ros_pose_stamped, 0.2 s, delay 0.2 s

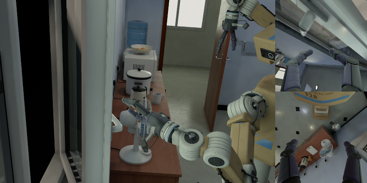R 284 8 1604, 0 0 -100, 0 100 0, 126, tips 0 -74 146, 0 74 147. L 211 704 1514, 98 10 15, -18 60 78, 45, tips 0 31 146, 0 -30 146. Camera -393 1288 1895, 65 -67 -36, -69 -72 7
right_pose: {position: {x: 0.2842, y: 0.0080, z: 1.6043}, orientation: {x: 0.000, y: -1.000, z: 0.001, w: 0.001}}
right_gripper: {position: 0.1261}
right_thumb: {thumb_x: 0.0000, thumb_y: -0.0744, thumb_z: 0.1461}
right_index: {index_x: 0.0000, index_y: 0.0736, index_z: 0.1467}
left_pose: {position: {x: 0.2105, y: 0.7039, z: 1.5143}, orientation: {x: 0.258, y: 0.598, z: 0.366, w: 0.665}}
left_gripper: {position: 0.0452}
left_thumb: {thumb_x: 0.0000, thumb_y: 0.0314, thumb_z: 0.1460}
left_index: {index_x: 0.0000, index_y: -0.0304, index_z: 0.1461}

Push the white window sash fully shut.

right_pose: {position: {x: 0.2840, y: 0.0079, z: 1.6043}, orientation: {x: 0.000, y: -1.000, z: 0.001, w: 0.001}}
left_pose: {position: {x: 0.2108, y: 0.7094, z: 1.5160}, orientation: {x: 0.241, y: 0.604, z: 0.363, w: 0.667}}
left_gripper: {position: 0.0432}
left_thumb: {thumb_x: 0.0000, thumb_y: 0.0294, thumb_z: 0.1460}
left_index: {index_x: 0.0000, index_y: -0.0284, index_z: 0.1461}
